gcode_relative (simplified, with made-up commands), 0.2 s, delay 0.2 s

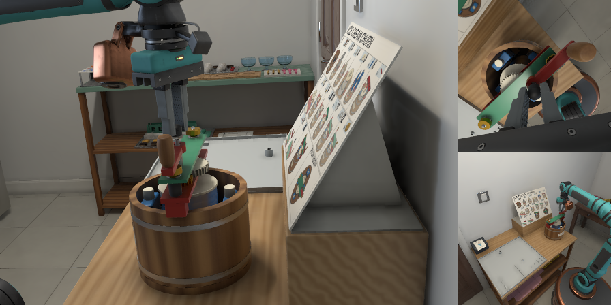R 561 37 1081, 0 1 -100, -25 -97 0, 19. Camera 930 -628 1284, -37 87 -32, 93 37 -7

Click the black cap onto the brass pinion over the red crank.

G91 G1 X0.0 Y0.5 Z-3.1 A-0.1 B-0.4 C0.5 S0.0
